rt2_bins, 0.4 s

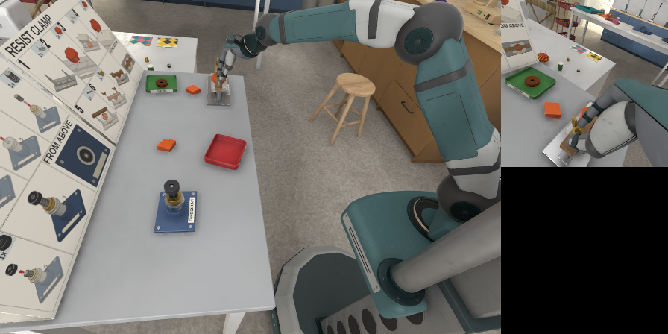R 611 487 109, -7 41 -91, 98 18 0, 5, tips 15 32 124, 16 59 126, 7 44 63. Base. Camera -155 545 539, 63 -18 -75, -14 -98 11

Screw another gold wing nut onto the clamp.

0 128 128 127 128 128 127 255 128 128 128 128 128 128 128 128 128 128 128 128
